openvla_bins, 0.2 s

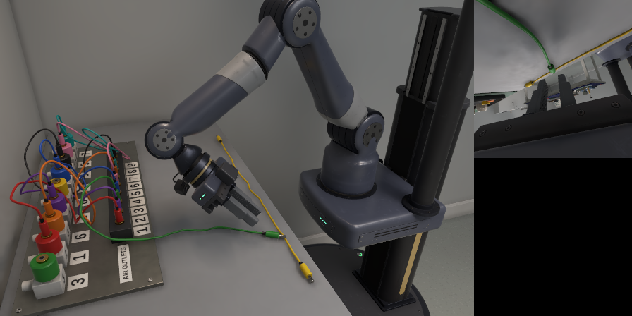R 31 111 736, 75 64 15, 22 -47 86, 21. Base. Camera 498, 0 -88 -48

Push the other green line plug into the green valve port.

131 130 129 128 128 128 48 128 128 128
